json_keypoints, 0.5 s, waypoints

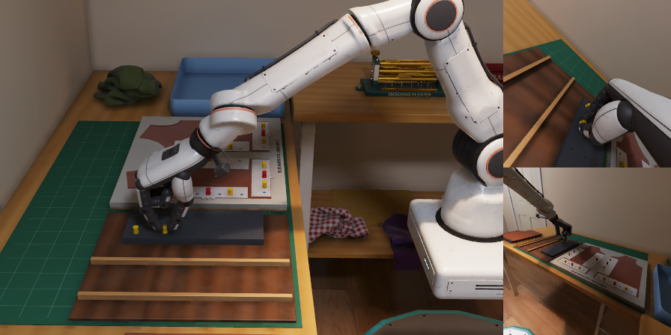R 739 106 45, 4 -12 -99, 100 0 4, 0, tips 21 52 176, 23 79 178, 9 62 99, -14 57 88, -30 56 79. Base. Camera 562 1293 785, 0 -89 -46, -100 0 1
{"arm": {"points": [734.9, 120.9, 164.3, 729.5, 106.4, 44.9, 749.5, 106.4, 45.6], "thumb": [21.4, 52.0, 176.0], "index": [22.9, 79.2, 177.6], "middle": [9.0, 61.9, 98.7], "ring": [-14.0, 56.6, 88.4], "little": [-29.8, 56.2, 79.2]}, "base": [0.0, 0.0, 0.000]}

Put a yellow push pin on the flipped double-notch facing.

{"arm": {"points": [732.4, 77.4, 211.7, 727.4, 62.5, 92.3, 747.4, 62.6, 93.1], "thumb": [23.2, 69.3, 170.5], "index": [25.8, 61.8, 171.2], "middle": [9.1, 62.0, 91.0], "ring": [-13.8, 58.2, 80.8], "little": [-30.2, 58.2, 73.2]}, "base": [0.2, 0.0, 0.000]}
